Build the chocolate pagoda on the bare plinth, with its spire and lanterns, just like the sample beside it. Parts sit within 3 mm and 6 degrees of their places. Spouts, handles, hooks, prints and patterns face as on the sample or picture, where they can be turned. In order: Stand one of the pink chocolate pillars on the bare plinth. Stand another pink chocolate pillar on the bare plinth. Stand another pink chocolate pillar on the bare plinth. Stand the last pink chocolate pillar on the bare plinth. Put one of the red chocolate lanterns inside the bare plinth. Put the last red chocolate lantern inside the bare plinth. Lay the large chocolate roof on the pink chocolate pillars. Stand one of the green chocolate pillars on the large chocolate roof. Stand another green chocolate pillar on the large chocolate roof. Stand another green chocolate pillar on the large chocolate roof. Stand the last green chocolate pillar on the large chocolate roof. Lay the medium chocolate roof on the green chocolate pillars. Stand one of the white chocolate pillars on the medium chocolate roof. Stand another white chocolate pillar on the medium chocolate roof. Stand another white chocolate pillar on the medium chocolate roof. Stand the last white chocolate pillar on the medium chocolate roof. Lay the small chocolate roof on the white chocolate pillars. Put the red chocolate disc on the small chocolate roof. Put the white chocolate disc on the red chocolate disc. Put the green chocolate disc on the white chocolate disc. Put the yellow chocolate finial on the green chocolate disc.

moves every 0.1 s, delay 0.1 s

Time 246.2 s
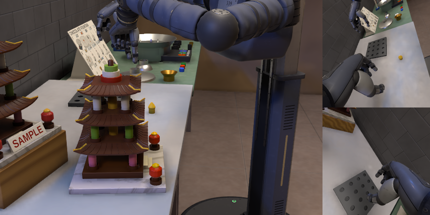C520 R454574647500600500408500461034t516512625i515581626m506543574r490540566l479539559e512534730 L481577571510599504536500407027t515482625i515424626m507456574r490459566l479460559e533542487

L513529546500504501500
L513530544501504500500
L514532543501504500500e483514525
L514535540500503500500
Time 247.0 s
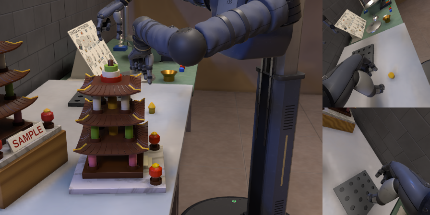C520 R454574647500600500408500461034t516512625i515581626m506543574r490540566l479539559e512533730 L492605607510599502526499403027t515482625i515424626m507456574r490459566l479460559e519557508

L505534513
L503525507501501500500
L501517502
L501508500
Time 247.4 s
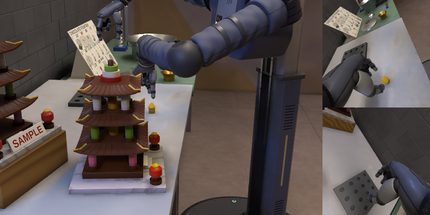C520 R454574647500600500408500461034t516512625i515581626m506543574r490540566l479539559e512533730 L494619614510599502524500403027t515482625i515424626m507456574r490459566l479460559e519565514

L500503500
L500500500
hold
L500500500t500499500i500503500
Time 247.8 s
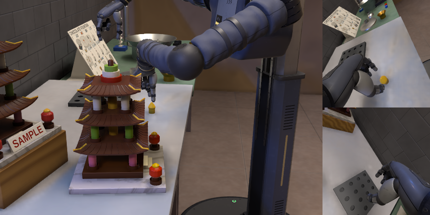C520 R454574647500600500408500461034t516512625i515581626m506543574r490540566l479539559e512533730 L495622614510599502523500403027t515482625i515424626m507456574r490459566l479460559e519567514

L500504500t500495499i501507499m500500499r500500499l500500499
L500509500500500501500t500498500i500503500m499500500r500501500l500501500
L500515500e501504501
L500518500i500498500m500500501
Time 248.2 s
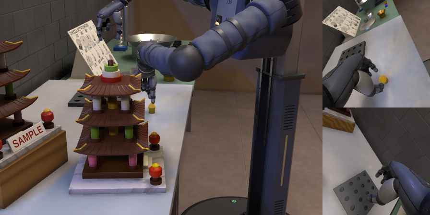C520 R454574647500600500408500461034t516512625i515581626m506543574r490540566l479539559e512533730 L495624614509600502523500403022t515479624i515428626m506456574r490460566l479461559e519568515

L500519500
L500517500r500499500
L501514499
L501510499
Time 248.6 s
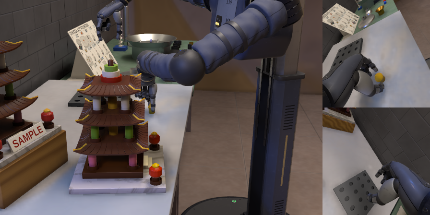C520 R454574647500600500408500461034t516512625i515581626m506543574r490540566l479539559e512533730 L494631614509600502523500403023t515480625i515427625m506456575r490460566l479461560e520571516

hold
L500501500
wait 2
Lt500494500i500505500
hold
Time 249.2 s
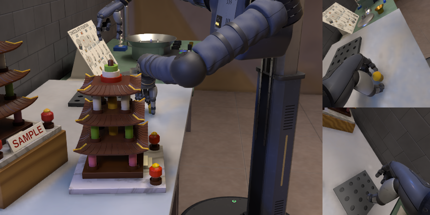C520 R454574647500600500408500461034t516512625i515581626m506543574r490540566l479539559e512533730 L495634614509600502523500403023t515480625i515427625m506456575r490460566l479461560e521572516

Li500505500
Lt500495500i500505500
Lt500496500i500505500
Lt500495500i500505500
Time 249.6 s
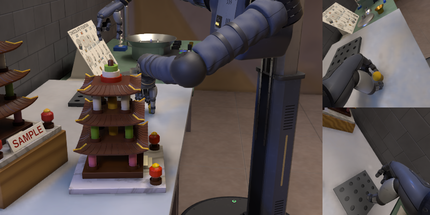C520 R454574647500600500408500461034t516512625i515581626m506543574r490540566l479539559e512533730 L495634614509600502523500403013t515473625i515433626m506456575r490460566l479461560e521572516

Lt500495500i500506500
Lt500497499i500503499m500500499
Lt500493498i501507498m500500497r500500497l500499498
Ll501500497
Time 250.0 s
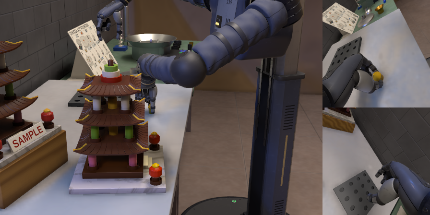C520 R454574647500600500408500461034t516512625i515581626m506543574r490540566l479539559e512533730 L495634614509600502523500403010t515471625i515436626m506456574r490460566l479461560e521572516

L500497500t500491498i501509498m500500497r500500497l501500497
L500492500m500500497r500500497l501500497
L499485497i501508498m500500497r500500497
L498479491m500500497r500500497l500500498
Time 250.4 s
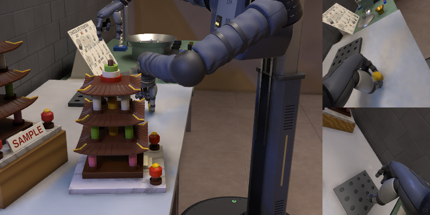C520 R454574647500600500408500461034t516512625i515581626m506543574r490540566l479539559e512533730 L495632614509600503523500403009t515470625i515437626m507456570r490460562l479461556e521571516

L495474483
L493468474m500500497r500499498l500499498
L492464467
L491462464500499500500
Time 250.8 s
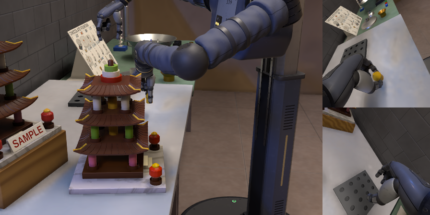C520 R454574647500600500408500461034t516512625i515581626m506543574r490540566l479539559e512533730 L492620606509600503524500403009t515470625i515437626m507456567r491459559l479460553e521565509

L491463463m500499498r499499498l500499499e511474472
L491464461
L490465461
L491466460
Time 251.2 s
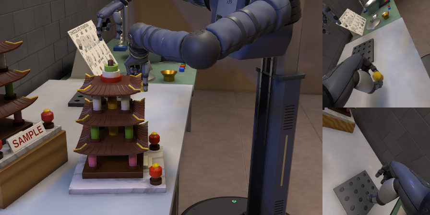C520 R454574647500600500408500461034t516512625i515581626m506543574r490540566l479539559e512533730 L489606591509600503525501403009t515470625i515437626m507455565r490458558l479459552e527555497

L491467459500499499500
L490468458
L490468458499499499500
L490468458499498500500
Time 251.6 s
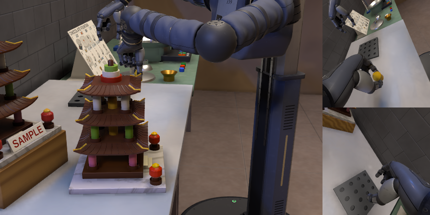C520 R454574647500600500408500461034t516512625i515581626m506543574r490540566l479539559e512533730 L485590572509600503526501403009t515470625i515437626m507455565r490458557l479459552e534548487

L490469458e515483486
L491469457500498500500e514484488
L491470457e513486490
L491471456500498499500e511487492
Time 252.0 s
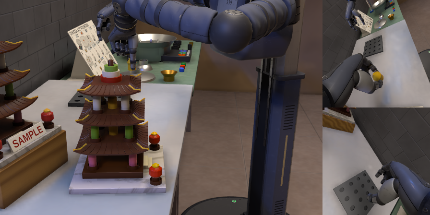C520 R454574647500600500408500461034t516512625i515581626m506543574r490540566l479539559e512533730 L481576553509600503528500404009t515470625i515437626m507455565r490458557l479459552e541542481

L491472455499498500500e510487493
L491474455499498500500e509488494
L491474454500498500500
L491475453500498500500
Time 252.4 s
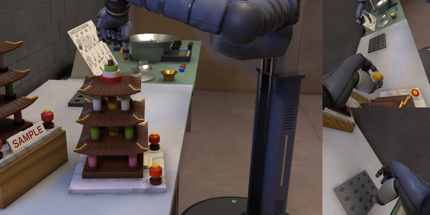C520 R454574647500600500408500461034t516512625i515581626m506543574r490540566l479539559e512533730 L477564534509600503531500405009t515470625i515437626m507455565r490458557l479459552e546536478

L491478453
L491481454499499500500
L492486457499498499500
L494491463
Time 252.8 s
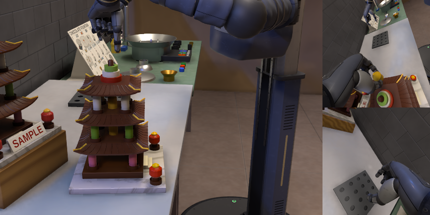C520 R454574647500600500408500461034t516512625i515581626m506543574r490540566l479539559e512533730 L473555514509600503533500406009t515470625i515437626m507455565r490458557l479459552e547533477

L496497472e500493501
L498503482e501496500
L499505491
L499504497
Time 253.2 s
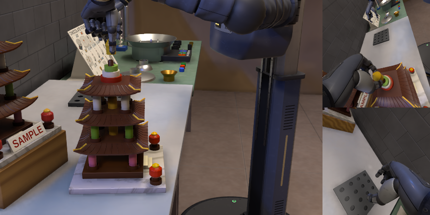C520 R454574647500600500408500461034t516512625i515581626m506543574r490540566l479539559e512533730 L472554504509600503534500406009t515470625i515437626m507455565r490458557l479459552e547530478

hold
hold
hold
L501502500500500501500
L501504500
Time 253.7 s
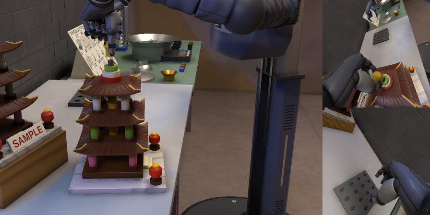C520 R454574647500600500408500461034t516512625i515581626m506543574r490540566l479539559e512533730 L472555503509600503534500406009t515470625i515437626m507455565r490458557l479459552e546531478

L500506500501500501500
L500508500
L500509500
L500509500
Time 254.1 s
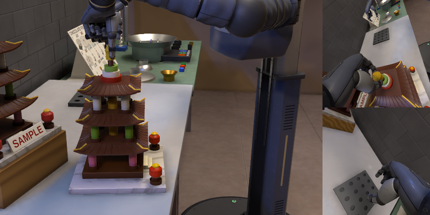C520 R454574647500600500408500461034t516512625i515581626m506543574r490540566l479539559e512533730 L472558503508600504534501406009t515470625i515437626m507455565r490458557l479459552e547532477

L500509500
L500507500
hold
hold
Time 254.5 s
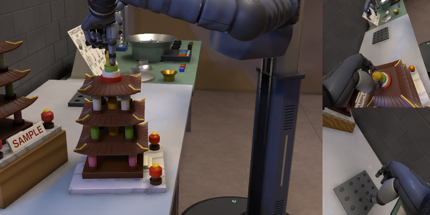C520 R454574647500600500408500461034t516512625i515581626m506543574r490540566l479539559e512533730 L472561503508600504534501406009t515470625i515437626m507455565r490458557l479459552e548534477

L500502500t501494498i501506498
Lt500498500i500502500
L500501500t500501500i500499500
L500500500t500502500i500498500
L500496500t500503500i500497500
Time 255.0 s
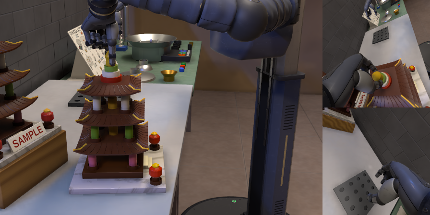C520 R454574647500600500408500461034t516512625i515581626m506543574r490540566l479539559e512533730 L472562503508600504534501406010t515471625i515436626m507455564r490458557l479459552e548534477

L500490500t500504500i500496500
L500484500t500507500i500493500m500500502r500500503l500501503
L502481500m500503505r500501504
L507477500m500502508r500501503
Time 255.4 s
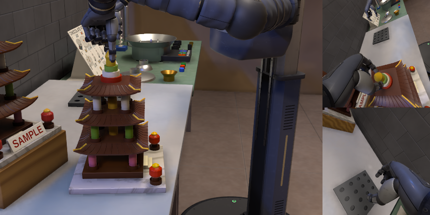C520 R454574647500600500408500461034t516512625i515581626m506543574r490540566l479539559e512533730 L472559503508600504534501406016t515474625i515432626m507455565r490458557l479459552e547533477

L514474499r500502504l500500502
L529478495m499499504
L542485490500501500500r500501503l500500502e535496484
L548492486m500499502r500500502e543499483
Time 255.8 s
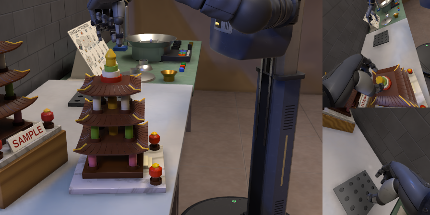C520 R454574647500600500408500461034t516512625i515581626m506543574r490540566l479539559e512533730 L478548502508600504534501406022t515479625i515427626m506457573r490461563l478460556e552530475

L548497484m500500501l500500502
L545502483r500499501
L540504483r500499501l501500501
L534505485500499499500l501500501
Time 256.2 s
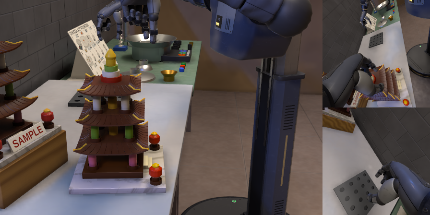C520 R454574647500600500408500461034t516512625i515581626m506543574r490540566l479539559e512533730 L498547496507600503533501406022t515479625i515427626m506457574r490460565l478460558e570531469

L528505488
L520505491l500501501
L513503494
L506501497
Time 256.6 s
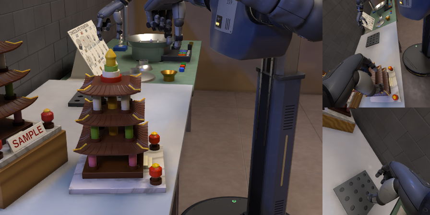C520 R454574647500600500408500461034t516512625i515581626m506543574r490540566l479539559e512533730 L510549491508600503534501406022t515479625i515427626m506457574r490460566l479460559e583533467

hold
hold
hold
hold
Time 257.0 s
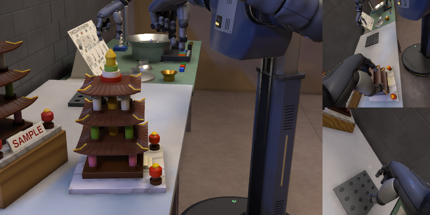C520 R454574647500600500408500461034t516512625i515581626m506543574r490540566l479539559e512533730 L512549490508600503534501406022t515479625i515427626m506457574r490460566l478461560e584533467

hold
hold
hold
hold
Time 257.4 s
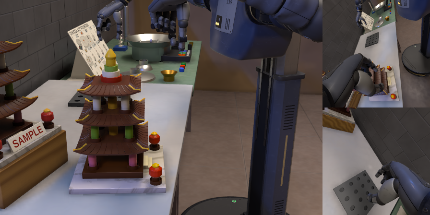C520 R454574647500600500408500461034t516512625i515581626m506543574r490540566l479539559e512533730 L512549490508600504534500406022t515479625i515427626m506457574r490460566l478461560e584533467

hold
hold
hold
hold
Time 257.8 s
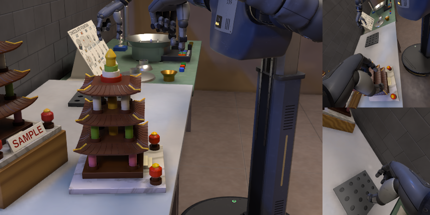C520 R454574647500600500408500461034t516512625i515581626m506543574r490540566l479539559e512533730 L512549490508600504534500406022t515479625i515427626m506457574r490460566l478461560e584533467

done
